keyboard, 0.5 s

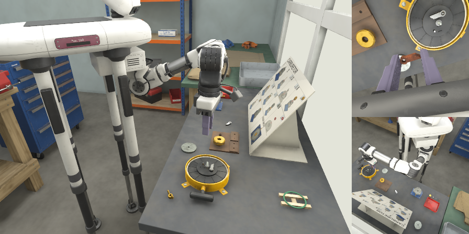R 93 388 624, -1 100 -1, -38 -1 -93, 32. Base. Camera 526, -1 48 88, 100 3 0

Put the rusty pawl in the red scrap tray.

> d35 r2 w116 x6
